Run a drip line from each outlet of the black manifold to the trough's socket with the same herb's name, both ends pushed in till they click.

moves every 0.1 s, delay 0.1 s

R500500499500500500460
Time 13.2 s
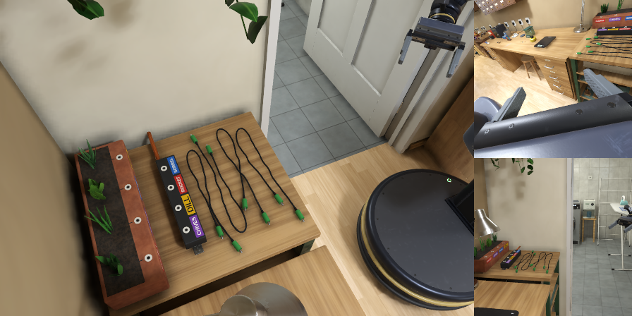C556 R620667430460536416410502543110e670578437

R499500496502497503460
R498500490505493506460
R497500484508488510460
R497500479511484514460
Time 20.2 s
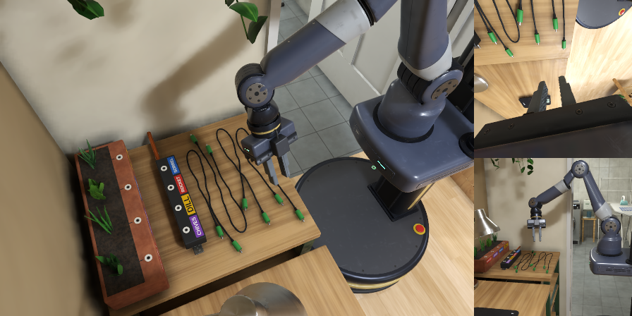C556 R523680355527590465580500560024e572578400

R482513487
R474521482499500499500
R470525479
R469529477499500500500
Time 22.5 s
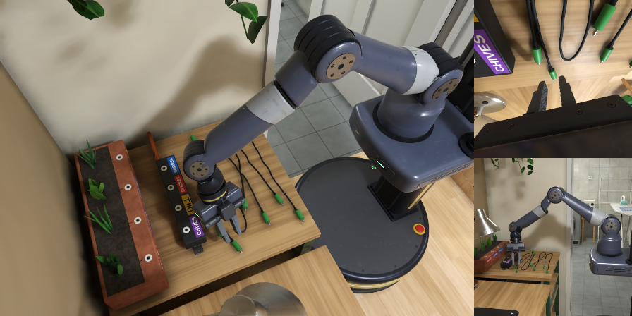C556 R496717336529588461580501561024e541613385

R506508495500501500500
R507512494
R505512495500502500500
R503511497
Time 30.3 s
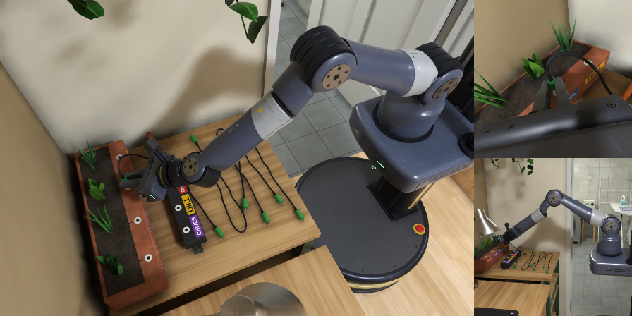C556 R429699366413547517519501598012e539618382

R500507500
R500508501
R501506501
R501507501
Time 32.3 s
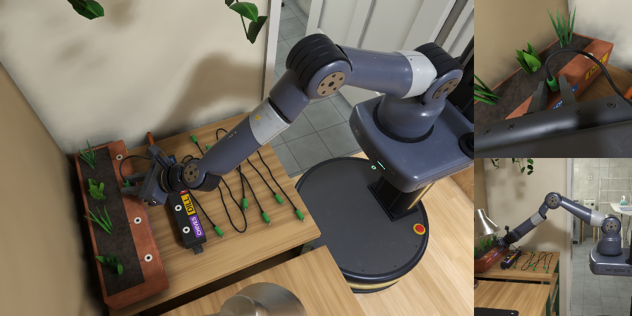C556 R428705366413547516519501598024e538621382

R510494499497502495500
R519487497494505490500
R528481495491507485500
R534481494488508482500
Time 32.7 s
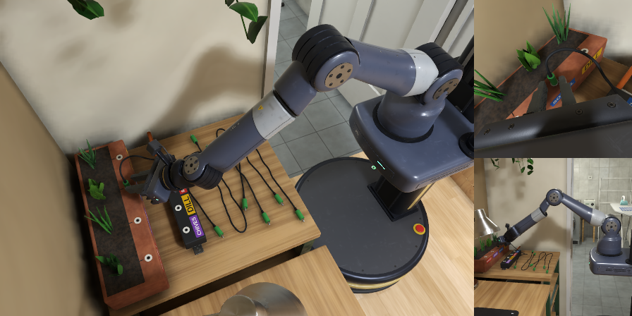C556 R434701365419556517524504597024e540616382

R537480492487508480500
R538481491488508479500
R539483490488508479500
R539486489487508480500
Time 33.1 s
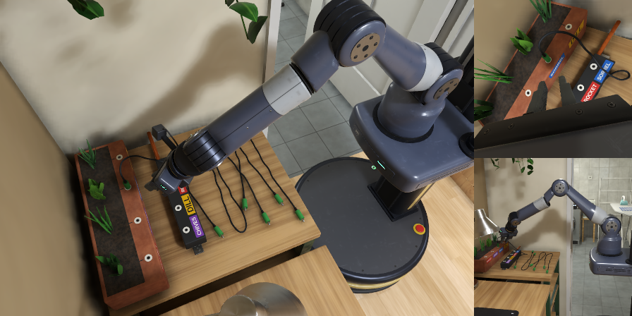C556 R449693361441580513538513592024e548603384

R539490487487509480500
R539493486488509479500
R539498485487508479500
R538503484487508480500
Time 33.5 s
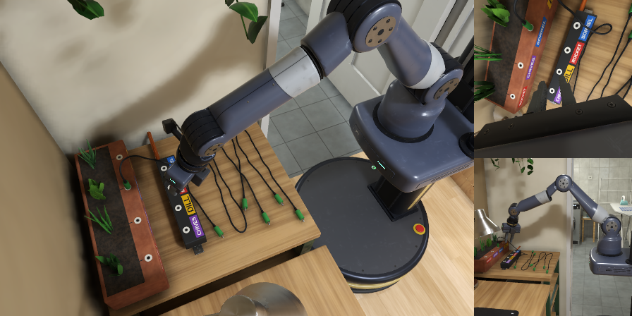C556 R466690355468595502553516583024e553597386

R535512485488508479500
R532520486488509479500
R526529490487509479500
R520534493487508480500
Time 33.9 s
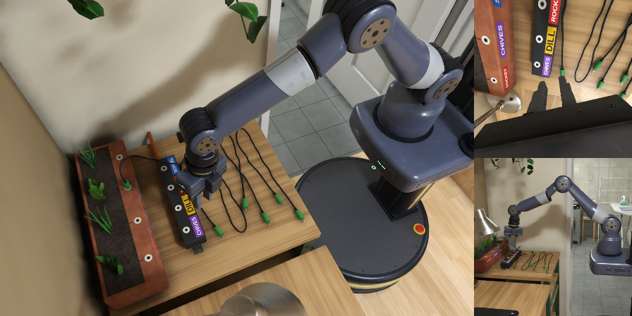C556 R480696348497599485567513573024e551598387

R512535497488508480500
R507533498488508480500
R503526500489507483500
R502518500492506487500
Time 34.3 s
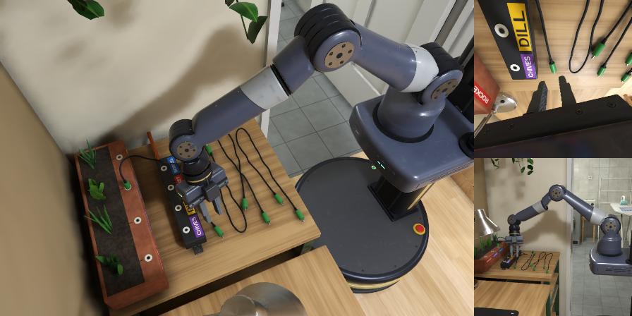C556 R484711346522592467578504563024e541611389

R502508500496503493500
R501503501
hold
hold
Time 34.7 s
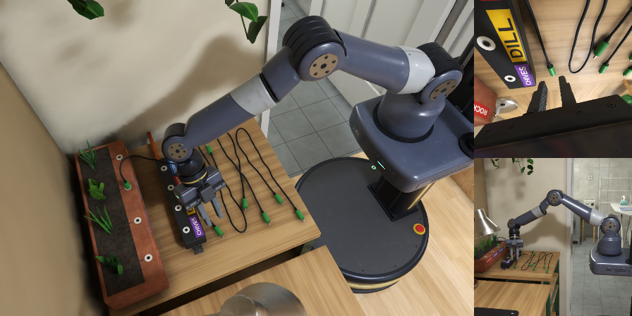C556 R485715346529587461580500560024e536618391

R504502496
R506506492500501500500
R505511493
R503514498500501500500
R502516500
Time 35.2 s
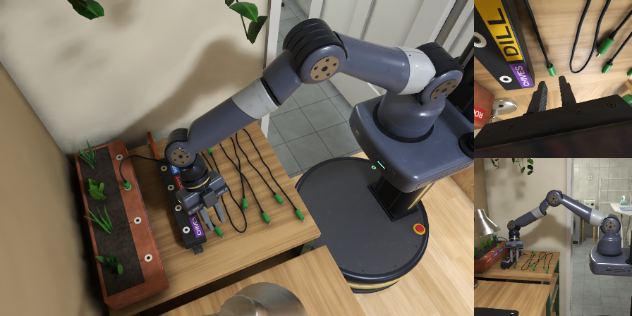C556 R486717344529587461581500559024e536619389

R501516500
R501514500
R501510501
R500505501
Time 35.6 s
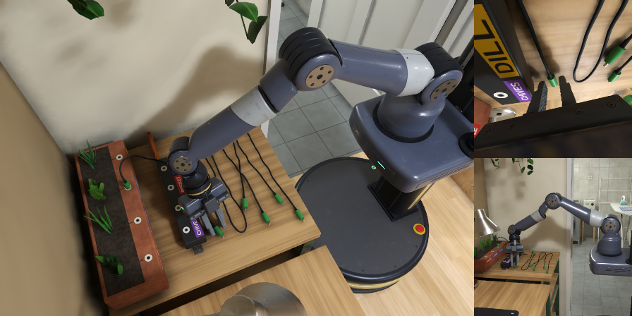C556 R486724343529587461581500559024e534623388

R500502501
hold
R501501501500500500476
hold
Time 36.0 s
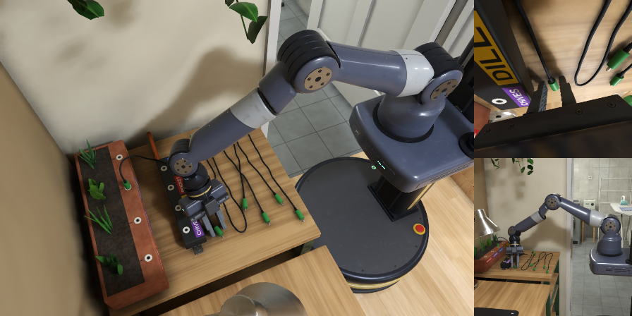C556 R486726343529587461581500559024e534624388

hold
hold
hold
hold
R501488502504498504500
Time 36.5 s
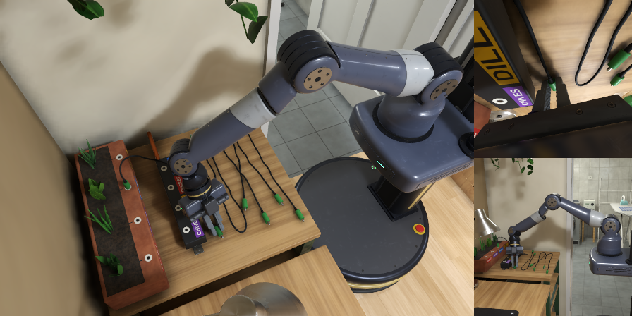C556 R486726343528587460581500559012e534624388

R500474503508496510500
R496460505511494515500
R491456510512493517500
R484456516513493519500
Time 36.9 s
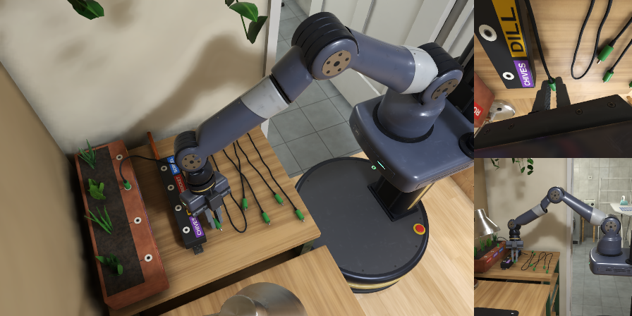C556 R485714345516595473576506564012e540614387

R478462523514492519500
R472472529514492519500
R469482532514493519500
R466490535514493520500
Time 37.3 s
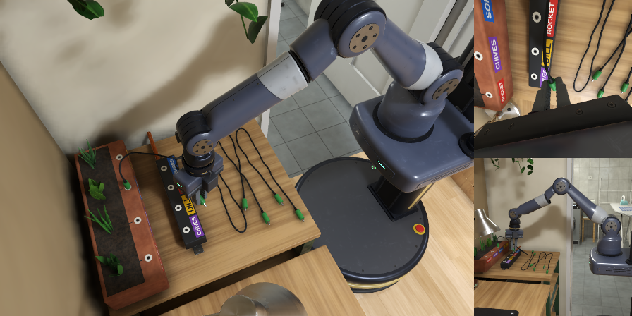C556 R474700355490599493566512574012e548601388

R465496536513492520500
R465500536513492519500
R466503536514493519500
R469510534514493520500
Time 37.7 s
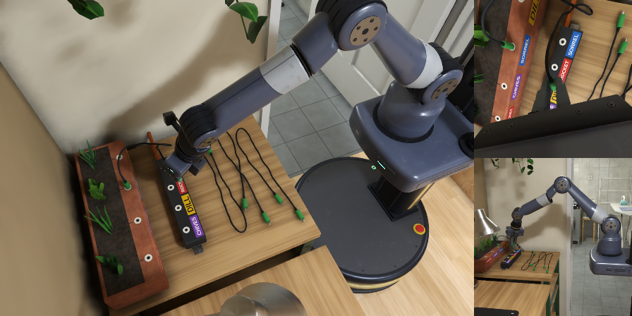C556 R459698370462592510554513583012e549599390

R474516529513492520500
R484521520512493517500
R494522512511494515500
R498519509510494515500
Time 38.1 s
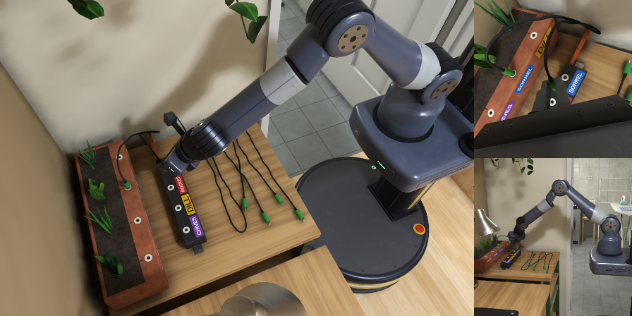C556 R449705381438575521541509591012e545603391

R497510511510494515500
R496503512511494516500
R496499510510494515500
R497499507508495512500
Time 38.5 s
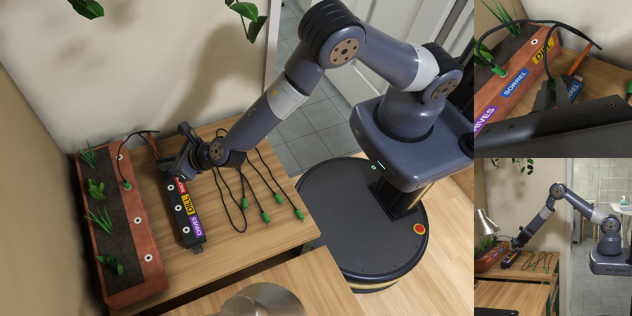C556 R448710385421556525532502595012e542608389

R498499504505497508500
hold
hold
hold
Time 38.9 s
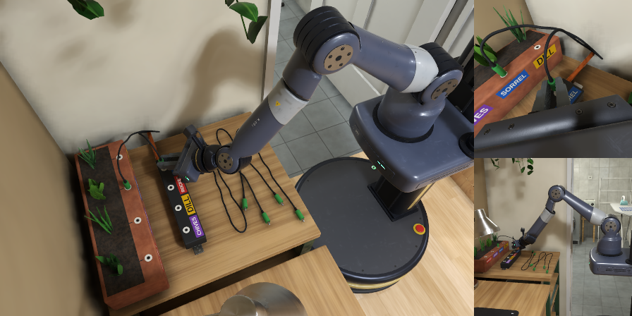C556 R447710387415546525528499596012e540612388

R501502501
R501506501
R501507501
R501507501
R501507501
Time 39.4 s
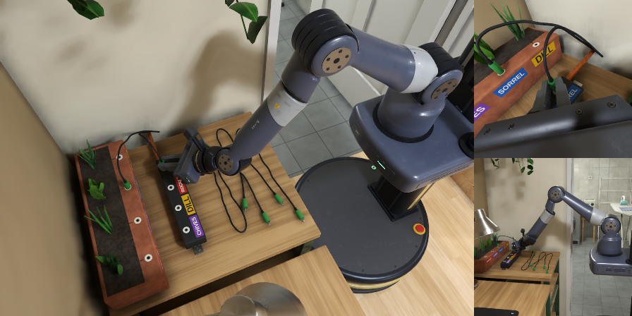C556 R447712387415547525528499596012e540613388

R502508501
R501511501
R502512501
R502512501
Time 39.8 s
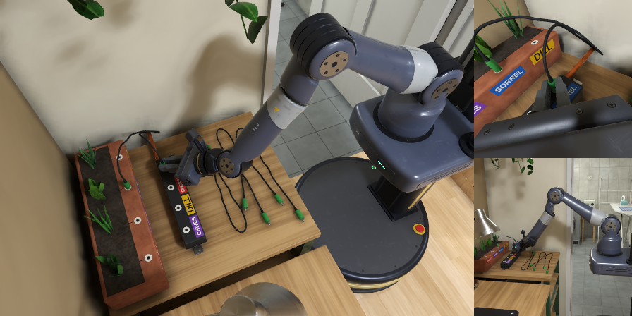C556 R447714387414545525528500596012e539615387

R502510501
hold
hold
R501506501
R500503500
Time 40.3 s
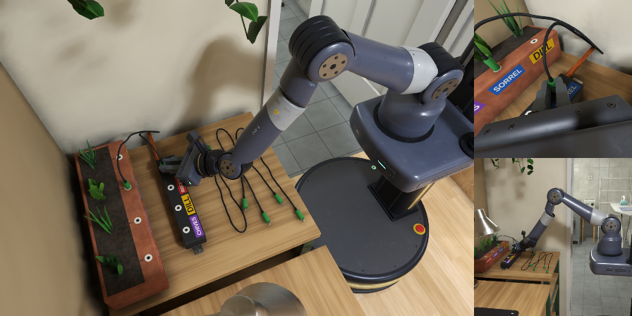C556 R447714387414544525528500596012e538616387

R500502500
R500501500500500499511
hold
hold
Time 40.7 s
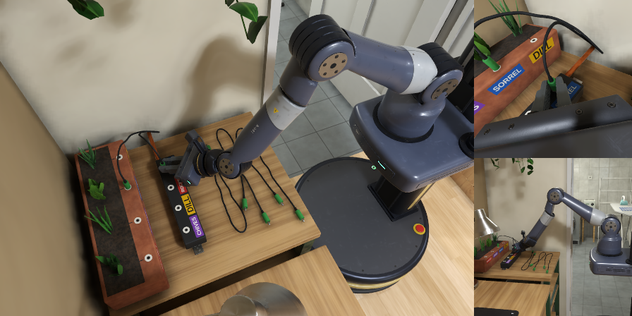C556 R447715387415546525528499596019e538616387

R501499501
hold
hold
R504497500494505501500
R508495499488510503500
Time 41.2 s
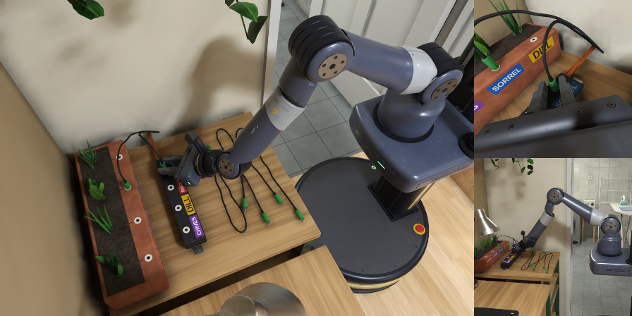C556 R447715387415546526529500596023e538616387

R511493498483515504500
R513493498479519505500
R514492499478521506500
R514492500479521507500
